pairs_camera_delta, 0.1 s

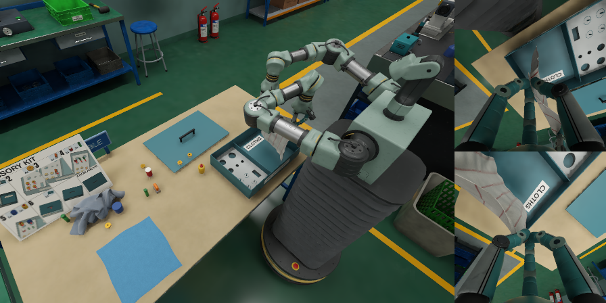R 207 -254 1234, -6 64 77, -81 -48 34, 0, tips 0 -9 148, 2 3 145, -7 3 148. L 339 -142 1151, -5 63 77, -70 53 -48, 0, tips 0 8 148, 5 -6 148, -5 -5 148. Base. Camera 1062, 5 -64 -77

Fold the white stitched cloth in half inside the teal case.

R: position x=-8 y=+14 z=+6 rotation rx=+0.0 ry=-0.1 rz=+0.0 grip=+46 thumb thumb_x=+0 thumb_y=+33 thumb_z=-24 index index_x=-30 index_y=-20 index_z=-31 middle middle_x=+38 middle_y=-21 middle_z=-37 | L: position x=-7 y=+14 z=+6 grip=+6 thumb thumb_x=+0 thumb_y=-15 thumb_z=-8 index index_x=-16 index_y=+11 index_z=-11 middle middle_x=+17 middle_y=+11 middle_z=-11 | base forward=+0 left=+0 turn_left=+0.0
